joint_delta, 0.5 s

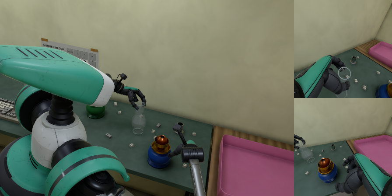R joints 71 60 -69 120 -111 43 -115, 488 -53 178, -10 63 -77, 99 15 0, 38, tips 15 10 124, 15 84 125, 6 43 74, -10 40 66, -21 39 60. L joints 112 88 -115 108 92 -25 50, 546 323 173, 23 -64 -74, -95 -31 -2, 39, tips 16 -19 124, 23 -73 125, 6 -74 125, -10 -40 63, -21 -39 57. Torso joints 246. Base. Camera -111 -606 868, 52 70 -49, 83 -55 11

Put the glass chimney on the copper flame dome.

R500500500499500500500501t500500500i500501500m500500500r500500500l500500499 L537488568548469405585485t500484497i500507499m500511498r500500495l500499496 B500500500
